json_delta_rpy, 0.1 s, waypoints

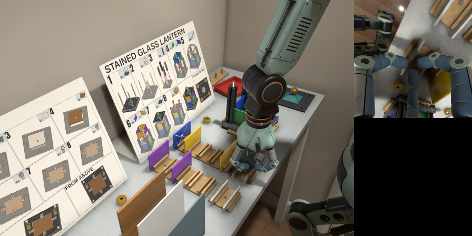R 266 176 815, 0 0 -100, 99 -17 0, 16, tips 0 -18 132, 14 8 132, -13 7 132. Base. Camera 158 774 1396, 39 -71 -58, -89 -46 -3

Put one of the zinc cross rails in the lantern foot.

{"arm": {"position": {"x": 0.2, "y": 0.0, "z": 0.4}, "rotation": {"roll": -0.1, "pitch": -0.1, "yaw": 0.8}, "grip": 0.07, "thumb": {"thumb_x": 0.0, "thumb_y": 2.3, "thumb_z": -0.6}, "index": {"index_x": -3.3, "index_y": -1.6, "index_z": -1.7}, "middle": {"middle_x": 1.4, "middle_y": -1.2, "middle_z": -1.2}}, "base": {"forward": -0.1, "left": -0.2, "turn_left": 0.0}}
